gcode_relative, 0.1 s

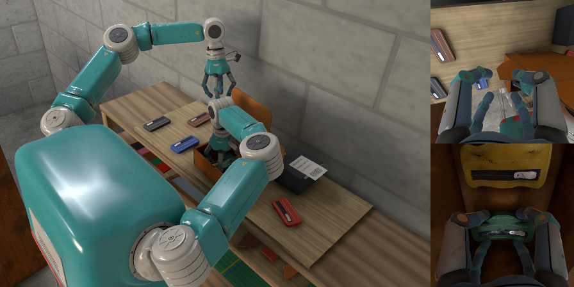R 481 76 40, 7 1 -100, -65 76 -4, 57, tips 0 -35 124, 37 0 123, 0 36 123, -37 0 123. L 558 191 222, -2 -21 -98, 65 -74 14, 45, tips 0 29 123, 29 0 123, 0 -29 123, -29 0 123. Base. Camera -191 -643 853, 53 60 -60, 76 -65 3

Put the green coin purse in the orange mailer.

T1 G91 G1 X0.3 Y-0.4 Z-2.8 A0.0 B0.0 C0.0 S53.3
